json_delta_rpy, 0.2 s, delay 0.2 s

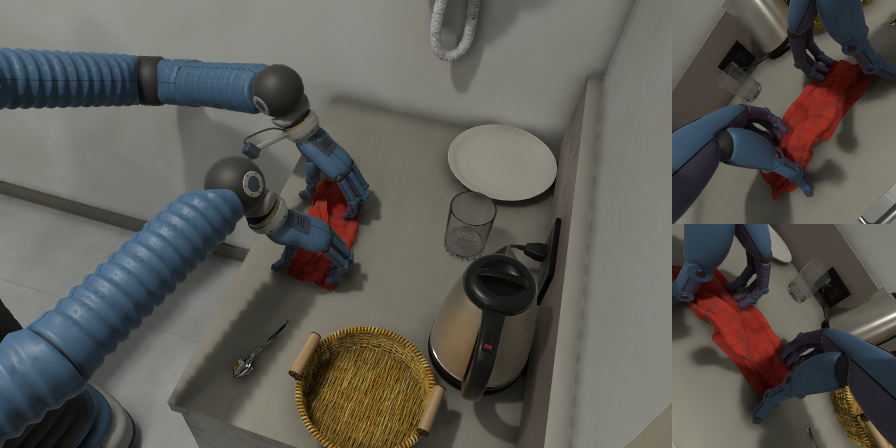R 676 423 776, -4 -2 -100, 89 45 -4, 81, tips 16 -7 141, 23 90 141, 6 89 141, -11 85 138. L 632 570 776, -5 0 -100, -100 -2 5, 81, tips 15 3 142, 23 -94 140, 6 -92 141, -11 -85 137. Camera 1013 -76 1613, -31 56 -77, 88 48 -1

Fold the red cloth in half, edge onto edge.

{"right": {"position": {"x": -2.7, "y": -1.1, "z": -0.2}, "rotation": {"roll": 0.3, "pitch": -0.7, "yaw": 0.0}, "grip": 0.72, "thumb": {"thumb_x": 0.3, "thumb_y": 1.0, "thumb_z": 0.3}, "index": {"index_x": 0.2, "index_y": -1.8, "index_z": 0.5}, "middle": {"middle_x": 0.3, "middle_y": -1.7, "middle_z": 0.1}}, "left": {"position": {"x": -2.4, "y": -0.5, "z": -0.3}, "rotation": {"roll": 0.0, "pitch": -0.2, "yaw": 0.0}, "grip": 0.73, "index": {"index_x": -0.1, "index_y": 3.8, "index_z": 0.6}, "middle": {"middle_x": -0.9, "middle_y": 3.1, "middle_z": 1.4}}}
